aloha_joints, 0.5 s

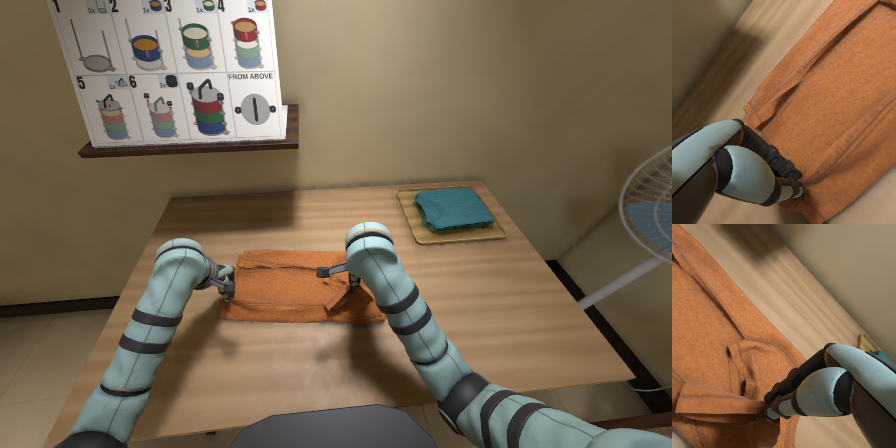R joints 25 2 -24 115 52 -145 92, 417 -79 887, -21 2 -98, 97 -11 -21, 0, tips 12 34 106, 19 43 106, 3 43 106. L joints 19 20 -10 110 61 -121 57, 432 222 831, -30 3 -95, -95 11 30, 0, tips 12 -32 106, 18 -42 105, 3 -40 105. Torso joints 277. Base. Head -5 42. Camera 122 -6 1404, 68 -7 -73, -9 -100 1
[0.324, 0.354, -0.175, 1.915, 1.062, -2.116, 0.991, 0.00, 0.012, -0.032, 0.106, 0.018, -0.042, 0.105, 0.003, -0.040, 0.105, 0.438, 0.029, -0.416, 2.001, 0.906, -2.525, 1.611, 0.00, 0.012, 0.034, 0.106, 0.019, 0.043, 0.106, 0.003, 0.043, 0.106, 0.277, 0.000, 0.000, 0.000, -0.088, 0.733]

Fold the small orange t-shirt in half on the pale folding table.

[0.394, 0.340, -0.167, 1.809, 1.117, -2.176, 1.009, 0.00, 0.014, -0.048, 0.100, 0.016, -0.031, 0.101, 0.003, -0.038, 0.104, 0.590, 0.184, -0.457, 1.823, 1.072, -2.393, 1.668, 0.00, 0.014, 0.052, 0.100, 0.017, 0.033, 0.102, 0.003, 0.038, 0.103, 0.276, 0.000, 0.000, 0.000, -0.088, 0.733]
